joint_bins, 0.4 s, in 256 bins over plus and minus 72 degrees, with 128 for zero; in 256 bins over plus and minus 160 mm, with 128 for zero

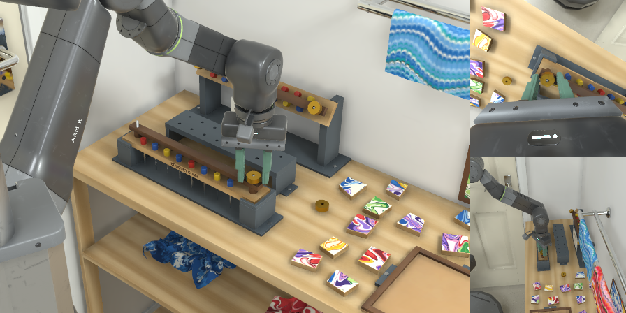R joints 61 46 78 0 56 153, 269 -508 100, 0 0 -100, 55 83 0, 34. Torso joints 394. Camera -747 37 944, 73 -37 -57, -44 -90 1

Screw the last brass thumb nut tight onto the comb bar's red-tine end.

131 128 120 128 136 109 78 128
